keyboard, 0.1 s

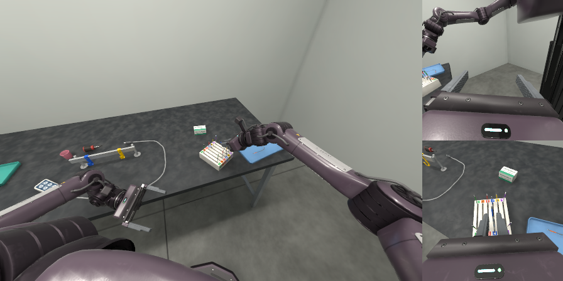R 71 494 508, -56 67 49, 66 0 75, 16. L -193 512 194, 97 7 -23, -24 23 -94, 110. Camera 631, 0 68 73, 100 0 0

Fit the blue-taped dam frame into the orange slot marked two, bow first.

R> f1 k1 l1
